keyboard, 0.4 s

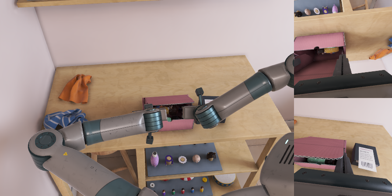R 185 856 786, -7 66 75, 100 4 6, 2. L -9 854 769, -6 66 75, -99 4 -12, 2. Base. Camera 1768, -1 71 71, 100 1 0

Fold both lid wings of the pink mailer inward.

R> z30 L> a1 z30
